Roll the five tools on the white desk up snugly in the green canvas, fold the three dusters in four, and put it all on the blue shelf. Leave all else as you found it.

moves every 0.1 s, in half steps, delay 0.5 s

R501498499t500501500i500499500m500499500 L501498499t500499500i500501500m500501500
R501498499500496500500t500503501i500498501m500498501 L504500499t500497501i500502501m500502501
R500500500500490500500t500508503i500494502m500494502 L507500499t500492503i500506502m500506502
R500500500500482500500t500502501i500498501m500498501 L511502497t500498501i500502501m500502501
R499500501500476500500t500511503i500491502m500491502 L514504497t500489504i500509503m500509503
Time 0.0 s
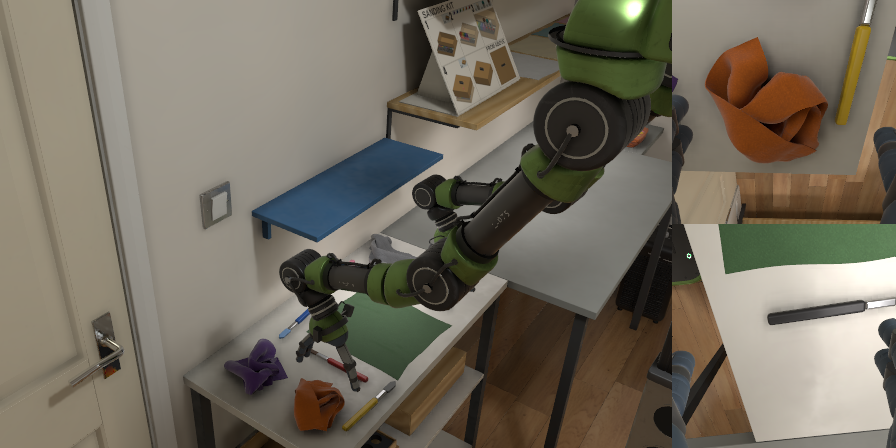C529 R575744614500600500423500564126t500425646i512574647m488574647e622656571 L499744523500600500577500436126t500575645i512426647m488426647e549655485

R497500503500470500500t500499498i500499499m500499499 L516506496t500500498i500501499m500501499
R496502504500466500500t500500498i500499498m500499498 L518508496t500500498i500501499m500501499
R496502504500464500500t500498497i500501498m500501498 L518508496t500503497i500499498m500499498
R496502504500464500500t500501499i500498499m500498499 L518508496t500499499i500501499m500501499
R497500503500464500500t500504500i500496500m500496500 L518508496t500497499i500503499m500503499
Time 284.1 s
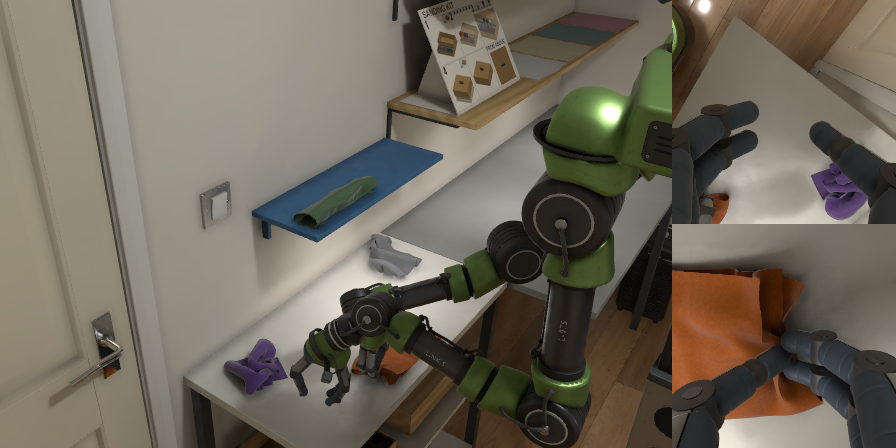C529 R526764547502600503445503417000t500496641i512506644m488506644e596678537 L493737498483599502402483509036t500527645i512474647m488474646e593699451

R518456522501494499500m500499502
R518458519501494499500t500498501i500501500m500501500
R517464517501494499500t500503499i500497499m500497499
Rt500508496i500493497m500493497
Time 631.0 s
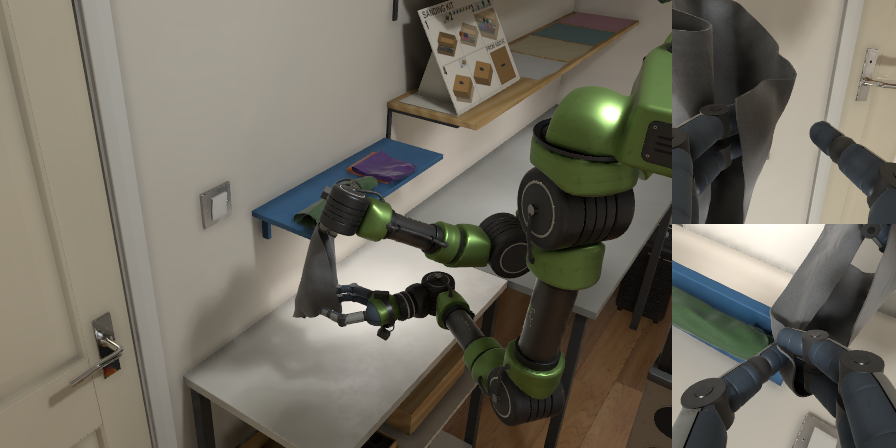C529 R499673559477577560464550422000t500495646i512504647m488505648e586666527 L499715541404512527473500404037t500527646i512473647m488473647e584700462

L507504502t500496499i500503499m500503499
L510508502t500497500i500503500m500503500
L511508503t500496499i500503499
L511508503t500498500i500503500m500502500
L511508503t500497500
L510506504t500494498i500504499m500504499
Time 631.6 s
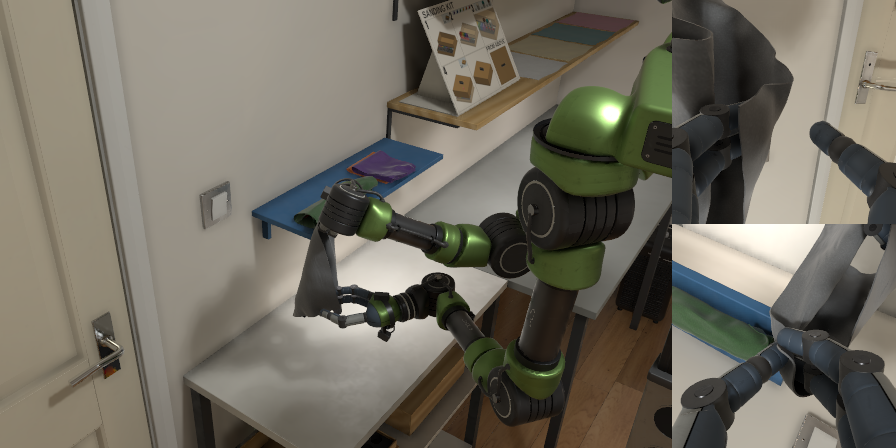C529 R499673559477577560464550422000t500495646i512504647m488505648e586666527 L499715541405512527473500404037t500527646i512474647m488473647e584700461

L510504507t500496500i500504500m500505500
L507500510t500496500i500504500
L507498510t500498501i500507501m500507501
L505498511t500497501i500504501m500504501
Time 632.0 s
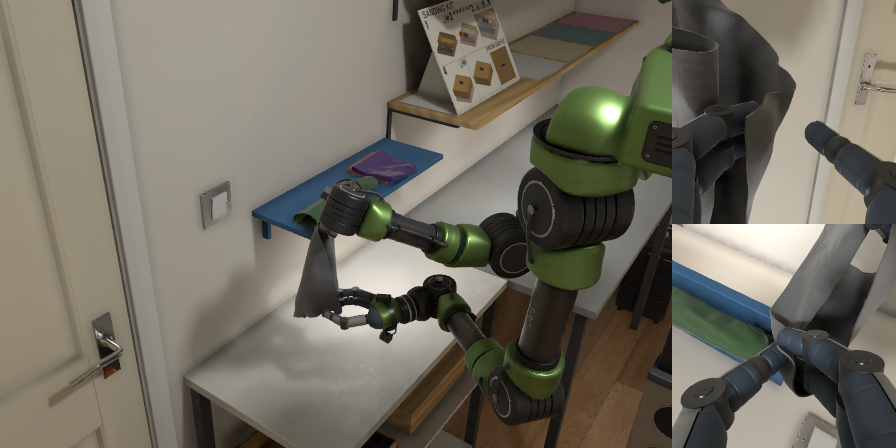C529 R499673559477577560464550422000t500495646i512504647m488505648e586666527 L501717542404512527473500404030t500523645i512477646m488476646e584700462

L505498511t500496500i500504500m500505500
L505498511t500496500i500505500m500506500
L507498510t500495500i500506500m500506500
Lt500496500m500506500
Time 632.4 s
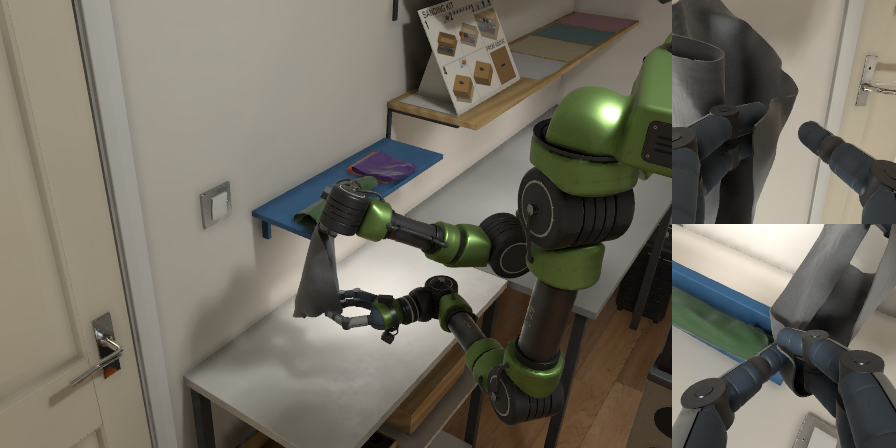C529 R499673558477577560464550422000t500495646i512504647m488505648e586666527 L502718543404512527473500404021t500518645i512481646m488480646e584700463

L504498504t500496500i500505500m500506500
Lt500495500i500506500m500506500
Lm500506499
Lt500495500i500506499m500506499
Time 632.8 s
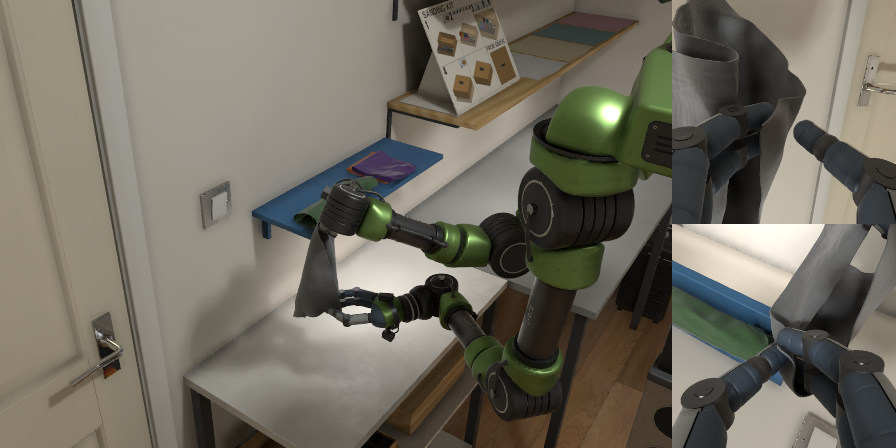C529 R499673559477577560464550422000t500495646i512504647m488505648e586666527 L502718544404512527473500404011t500514645i512486647m488486647e583699464

Lt500495500i500506499m500506499
Lt500495500i500506500m500505500
Lt500498499i500503499m500502499
Lt500493497i500506498m500506498
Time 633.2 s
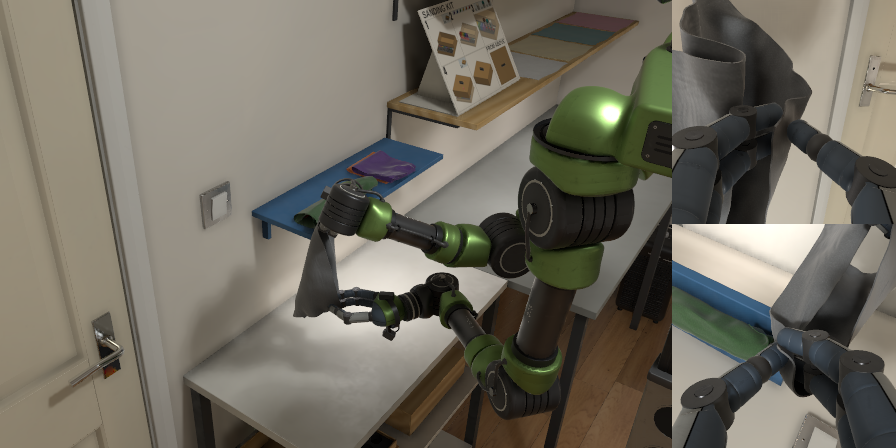C529 R499673559477577560464550422000t500495646i512504647m488505648e586666527 L502718545404512527473500404000t500509645i512492647m488493647e583699465

Lt500488495i500509496m500510496
Lt500485493i500511495m500511495
Lm500511495
hold
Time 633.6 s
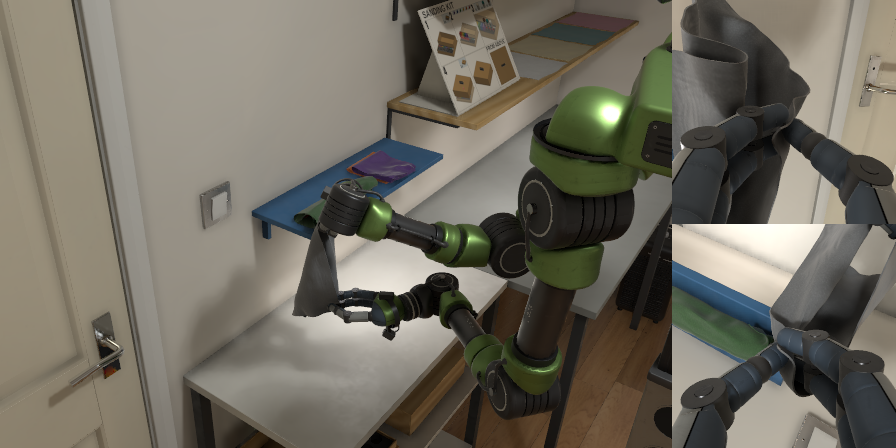C529 R499673559477577560464550422000t500495646i512504647m488505648e586666527 L502718545405512527473500404000t500508647i512495648m488496648e583699465

hold
hold
hold
hold
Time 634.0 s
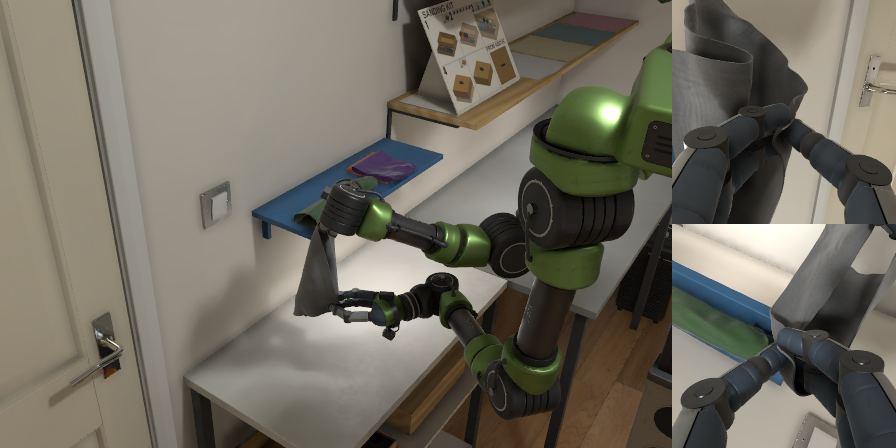C529 R499673559477577560464550422000t500495646i512504647m488505648e586666527 L502718545405512527473500404000t500507646i512496648m488496648e583699465

hold
hold
hold
hold
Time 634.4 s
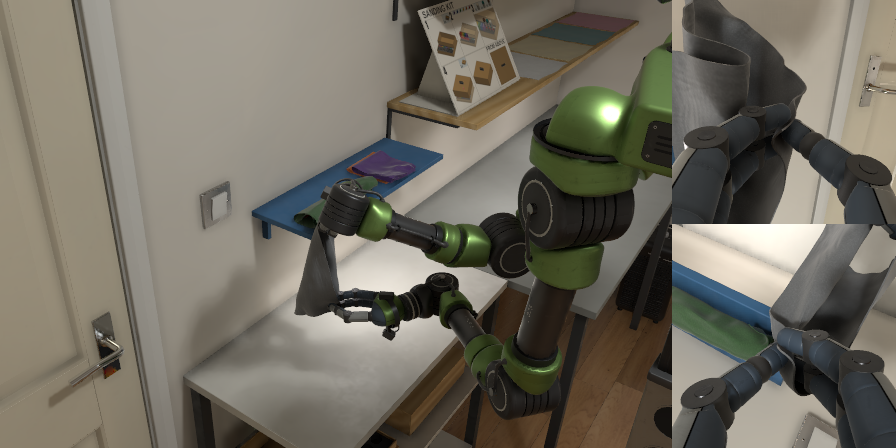C529 R499673559477577560464550422000t500495646i512504647m488505648e586666527 L502718545405512527473500404000t500507646i512496647m488496648e583699465

R510498504500496500500 L504498501500506500500
R518498510500494500500 L507498502499514499500
R527500516500488500500 L508498503499524499500
R534500518501486501500 L511496503497530497500
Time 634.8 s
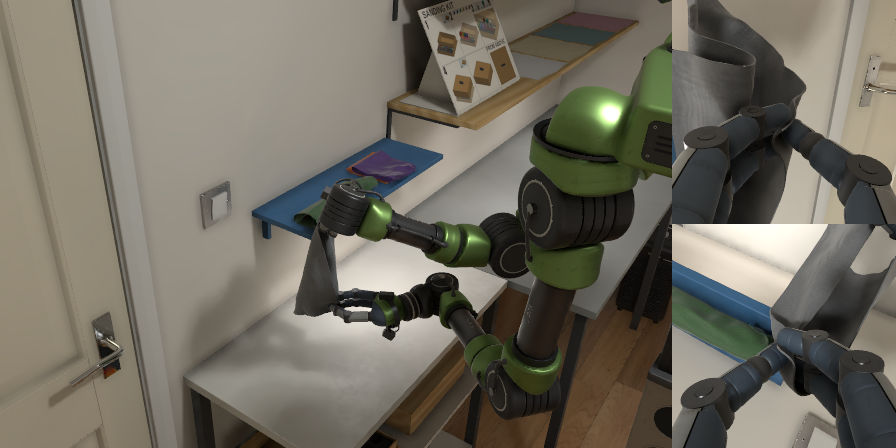C529 R499673559477577560464550422000t500495646i512504647m488505648e586666527 L502718545405512527473500404000t500507646i512496647m488496648e583699465

R536500520501484501500 L513496504497536497500
R539500520501482501500 L514496506497538497500
R539500523500482500500 L514496506497540497500
R539500523500482500500 L514496506497540497500
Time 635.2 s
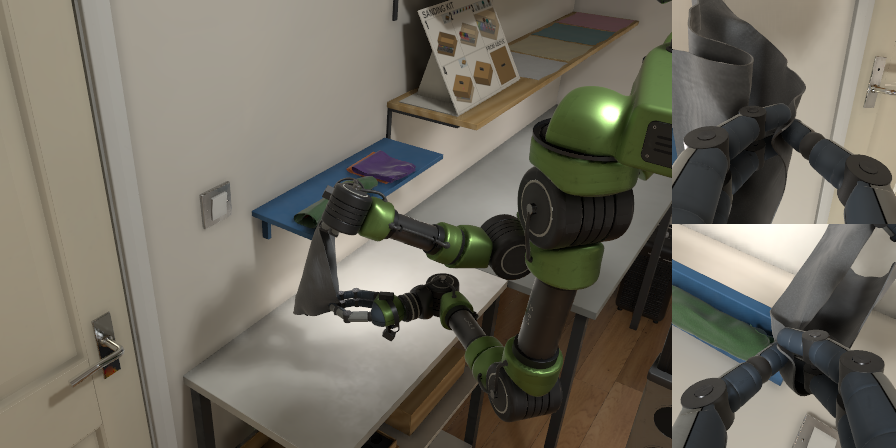C529 R500673560476577559466550421000t500495646i512504647m488505648e588669527 L503718546406513532467500406000t500507646i512496647m488496648e584700462

R541500525500482500500 L513496504497540497500
R541500525500482500500 L514496506499538496500
R541500525500482500500 L514496506499538496500
R541500525500482500500 L514494506497538497500
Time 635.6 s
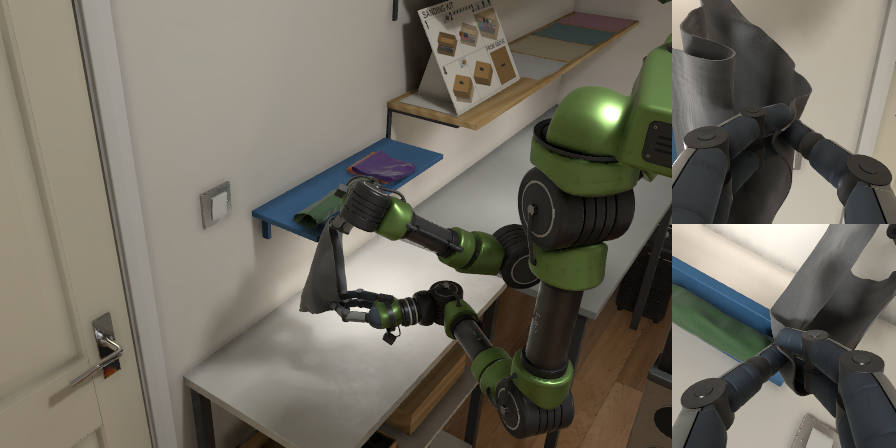C529 R505673563470577557474550418000t500495646i512504647m488505648e595676530 L504717547415515550450499414000t500507646i512496647m488496648e587700453

R542502526500484500500 L513494507496540499500
R543502528500484503500 L514492509494538497500
R546504528500486503500 L515490513492538497500
R548506529499488504500 L515490516487536496500
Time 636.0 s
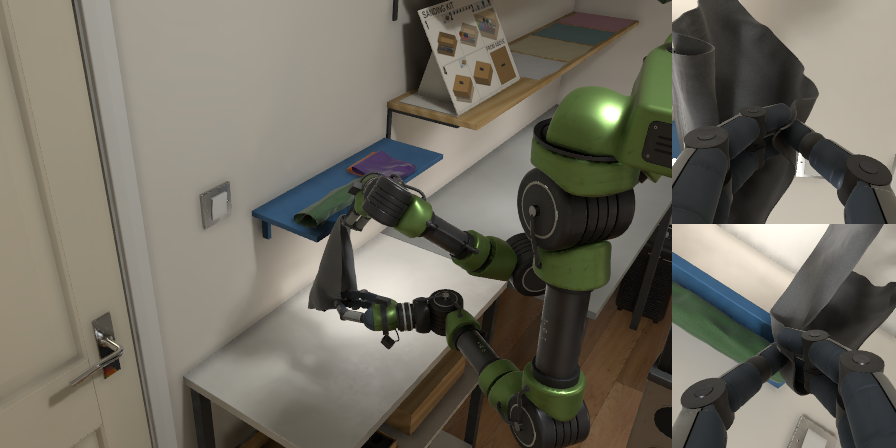C529 R511674566465577553482550416000t500495646i512504647m488505648e602682533 L506717548427518566433500426000t500507646i512496647m488496648e590699444

R549506530497490503500 L514488517486536497500
R549506530496490504500 L514488517486536497500
R542506526497492503500 L514488514489532497500
R536504520497492503500 L511488511492526497500
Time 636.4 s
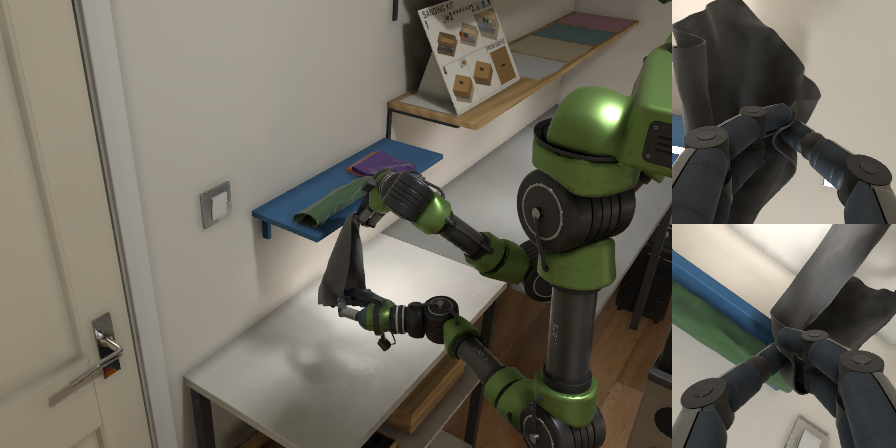C529 R517674571460577550489550414000t500495646i512504647m488505648e610687535 L508717550443521579419499441000t500507646i512496647m488496648e594698440

R531504517499494501500 L510490510492522497500
R528504515499494501500 L508492509493520498500
R525504515499494501500 L508492509493518498500
R527504516497494503500 L508494509493518498500
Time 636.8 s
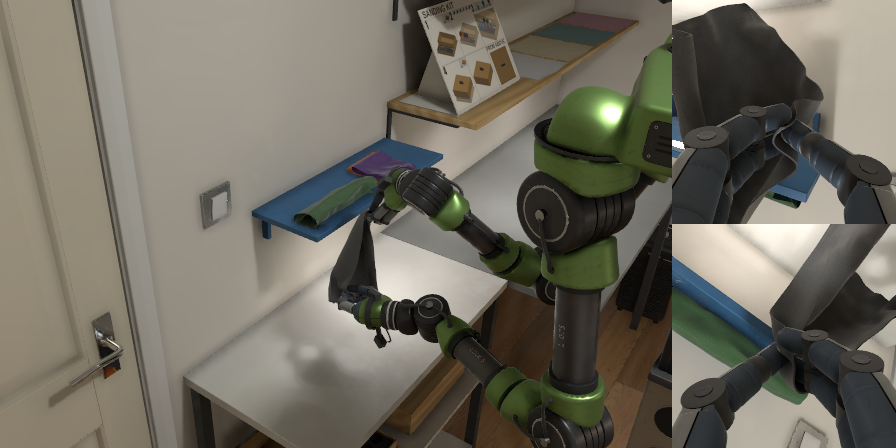C529 R524675575455577546493548413000t500495646i512504647m488505648e617691538 L510715553459529587409497458000t500507646i512497647m488496648e596698439

R527502516 L507494510493518498500
R525502515499496504500 L507492510493518498500
R527502513499496501500 L507492510493518498500
R525502515499494501500 L510492510493518498500
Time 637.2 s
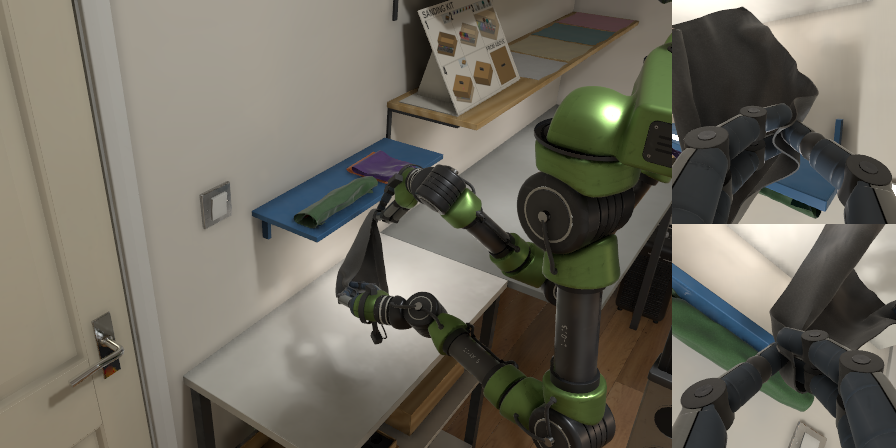C529 R528676578453577544496547412000t500495646i512504647m488505648e622693540 L512714554470533589405497469000t500507646i512497647m488496648e597698441

R527504516499494501500 L508492509493518498500
R528504515499494501500 L510492510493518498500
R528504515497496503500 L508492511493518498500
R528506515497496503500 L508492511492518500500
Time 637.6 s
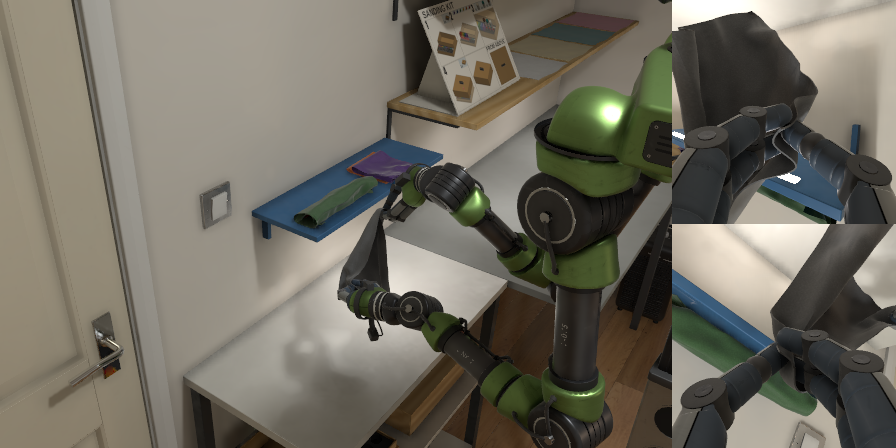C529 R531677580451577542497546411000t500495646i512504647m488505648e627695541 L513714556479537591402497478000t500507646i512497647m488497648e596698443

R527506513499496504500 L507492513492518500500
R531508515497496503500 L508490514490518501500
R539510518496500504500 L511486520486522503500
R548516521493502507500 L514482526482526507500
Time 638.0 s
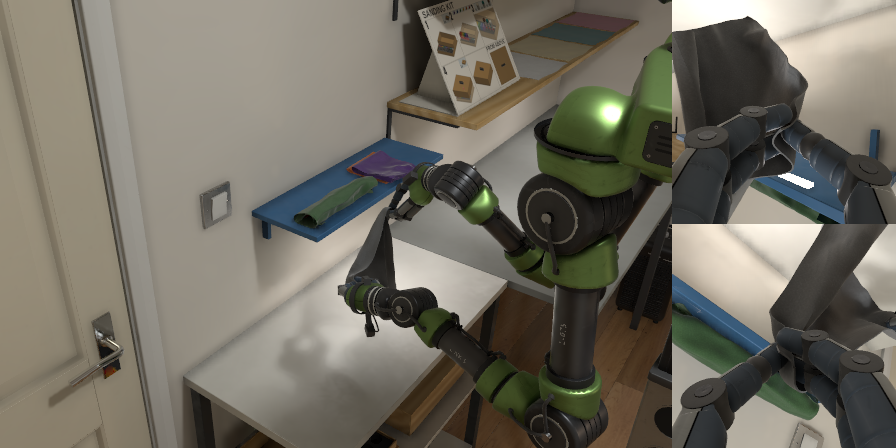C529 R535678583449577539500545411000t500495646i512504647m488505648e631696542 L514713558488540591401498487000t500507646i512497647m488497648e595699445

R556520524491506508500 L515478530479528510500
R562524524489506508500 L516476534479530512500
R565526524489506508500 L516476537479530512500
R565526524489506508500 L515476538479530512500
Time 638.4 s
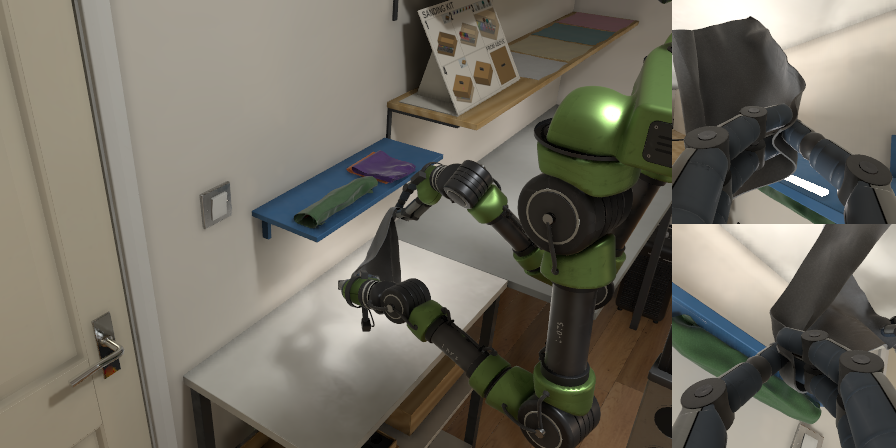C529 R539679585447577537501544410000t500495646i512504647m488505648e636698542 L515712560496545589400497497000t500507646i512497647m488497648e593699448

R565526524490506507500 L515476538479530512500
R563526522490508507500 L516476540477530514500
R561526519489508508500 L518476541477526517500
R558526516489508508500 L519476543480522519500
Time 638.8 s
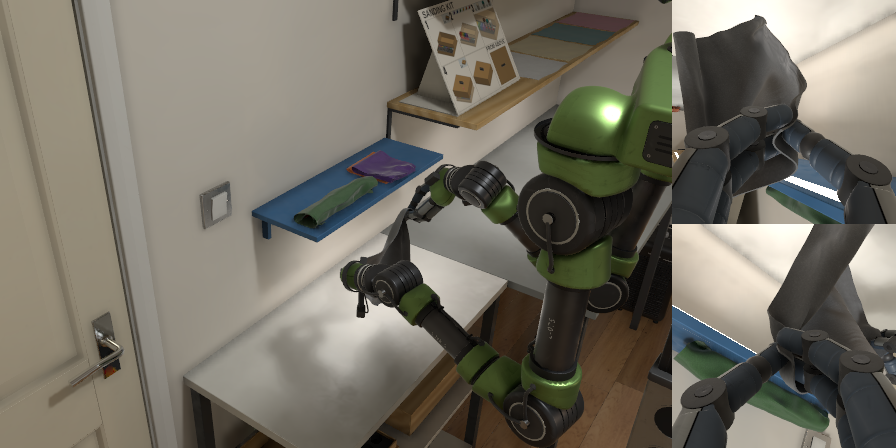C529 R548682589445576534496539408000t500495646i512504647m488505648e646699542 L517709565507555583401492513000t500507646i512497647m488496648e587700454

R556526512487508510500 L521476544483518525500
R554526509487508510500 L522478548484516529500
R554526507487508510500 L523478550485514534500
R549524505486508511500 L523480550485514534500
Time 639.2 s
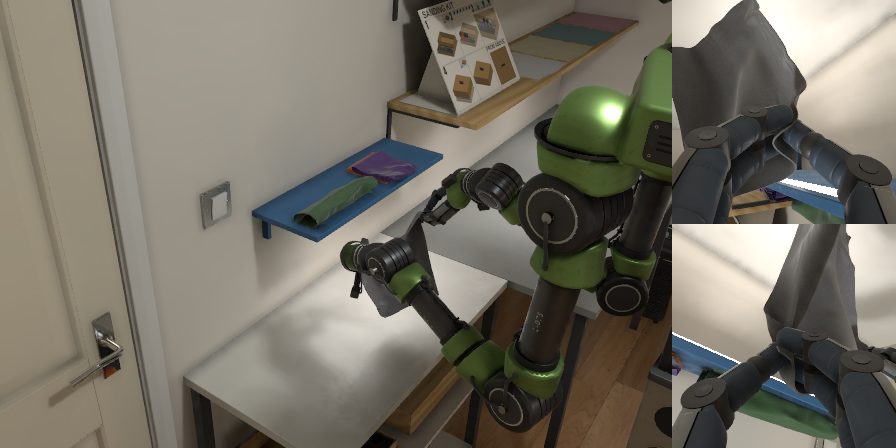C529 R558687592443576532491533406000t500495646i512504647m488504648e656700541 L520706571515565574405488530000t500507646i512498647m488496648e581699462

R548524504486508511500 L525480551487514535500
R545524504486508511500 L525482551487512535500
R541522502486508508500 L523486553490510535500
R534520501486510508500 L522488551492508535500
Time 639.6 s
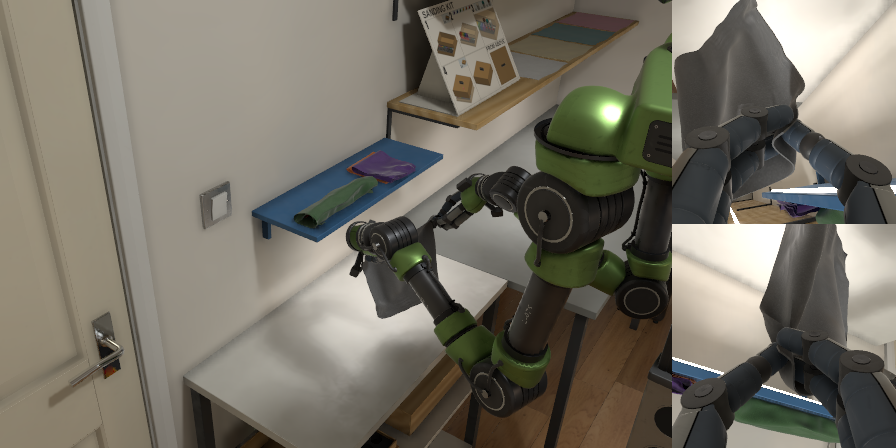C529 R566691594440575529486526404000t500495646i512504647m488504648e666699537 L523703579511574566411478540000t500506646i512498646m488496648e577699469

R528516500486510508500 L522492551495506538500
R523514500487510507500 L520496550497506540500t500487494
R520512500487510507500 L520498553497504540500
R518512499487510507500 L520498553497504540500
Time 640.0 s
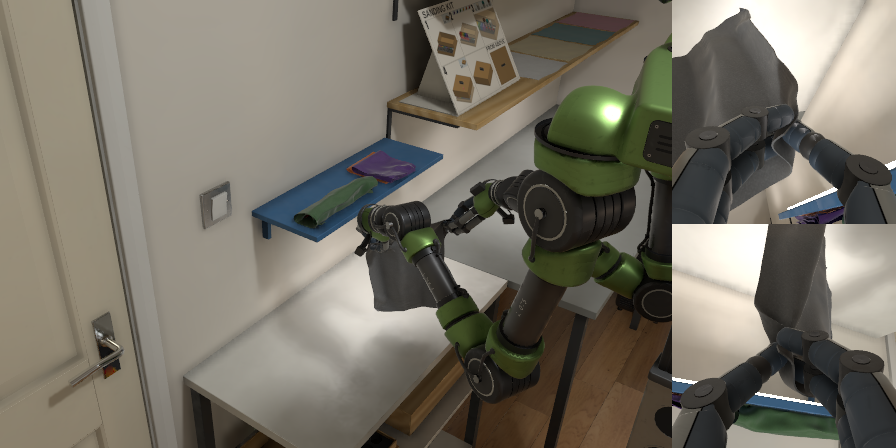C529 R573695595438574526481517403000t500495646i512504647m488504648e673698533 L526700587501580560419465548000t500506646i512498646m488496648e576697475

R517512497486512508500 L523500553497504540500
R516514499486512508500 L523500553497504540500
R516512499484512507500 L526502556497506537500
R513512499483514508500 L527504560497506534500
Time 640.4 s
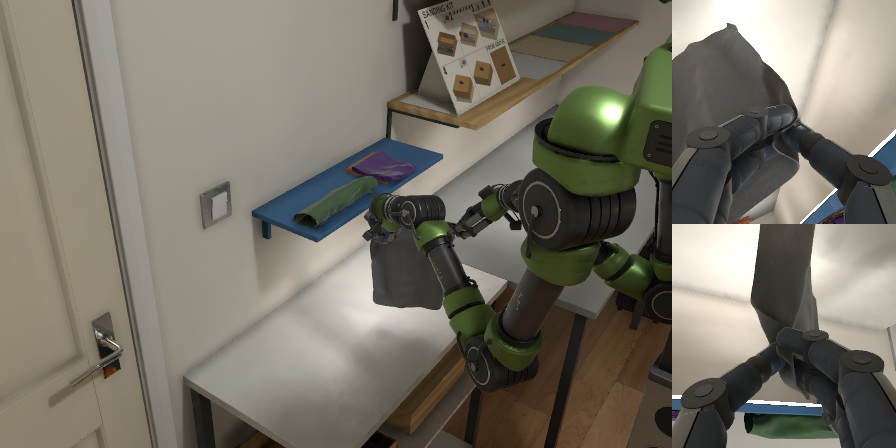C529 R576697596436573524475509404000t500495646i512504647m488504648e677697531 L528699595486581558430451552000t500506646i512498646m488496648e577696479

R511510497480516508500 L531506564497508531500
R509508497479516510500 L536508568497510528500
R509508497476518510500 L537508570495510527500
R506506497477518511500 L536508566497510525500
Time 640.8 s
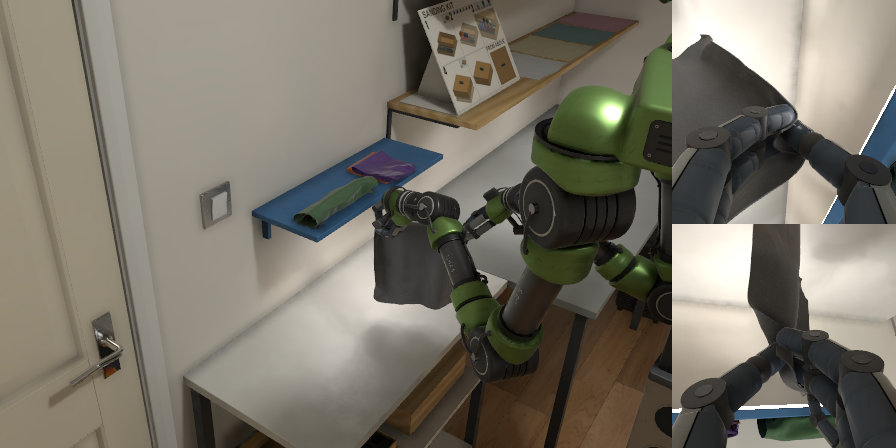C529 R579700596434572522469501405000t500495646i512504647m488504648e678697529 L531700604471578556442439554000t500506646i512498646m488496648e578695484

R506506497479516510500 L532508558497508520500
R504504496484512507500 L528508549498506516500
L518504533498504510500
R501500496
